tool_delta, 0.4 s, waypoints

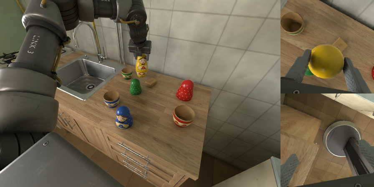R 363 261 55, 0 100 0, 14 0 -99, 110. L 10 320 650, 11 87 49, 98 0 -21, 57. Base. Head 31 43. Camera 563, 0 68 73, 100 0 0

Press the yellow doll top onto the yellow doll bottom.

R500501500 L578372573495501509490 B500500500 E500500
